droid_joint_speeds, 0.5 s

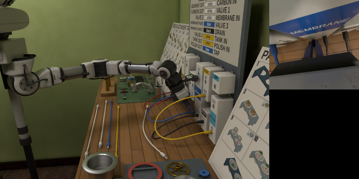R joints -36 89 86 76 -69 -72 -43, 956 -20 85, 49 0 -87, 0 -100 0, 11. Torso joints 637. Base. Camera 659 -950 505, 5 95 -31, 100 -6 -4

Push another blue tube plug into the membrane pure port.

[0.01, 0.00, -0.01, -0.02, 0.00, 0.00, 0.01, 1.00, 0.000, 0.000, 0.000, 0.000]
